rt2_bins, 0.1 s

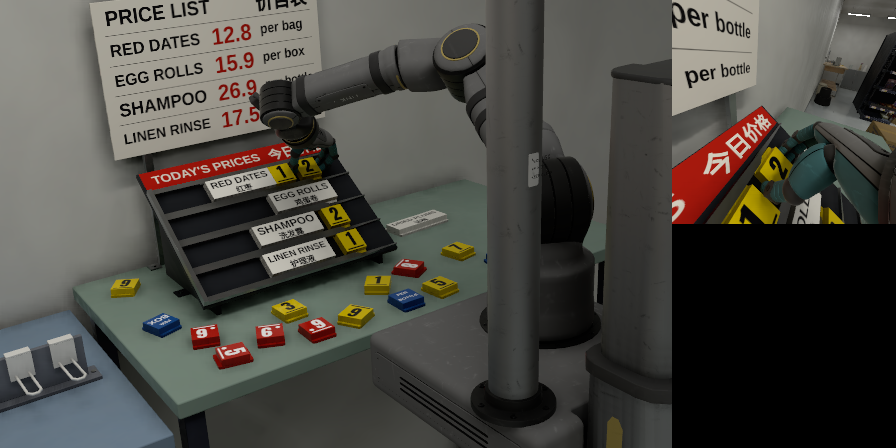R 643 -7 156, 57 0 -82, 1 -100 0, 36, tips 14 14 104, 18 63 105, 3 63 105. Base. Camera -639 706 574, 81 -48 -34, -53 -84 -7

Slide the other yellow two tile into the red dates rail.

0 125 129 131 128 128 128 136 128 127 128 128 128 128 128 128 128 128 128 128
